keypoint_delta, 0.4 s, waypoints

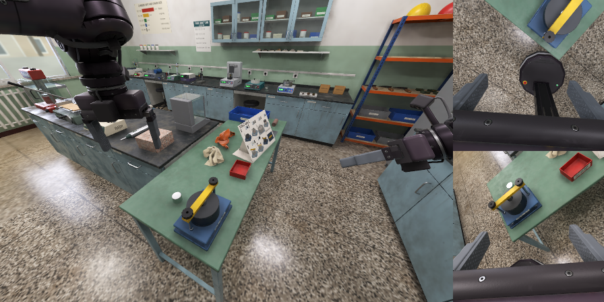R 321 243 304, -64 65 41, 73 37 57, 110. L -231 196 311, 0 100 0, 100 0 9, 110. Base. Head -5 35. Camera 729, 0 57 82, 100 0 0

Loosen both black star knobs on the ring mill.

R499500500501500500501499500 L499500500501500500501500500 B509462526
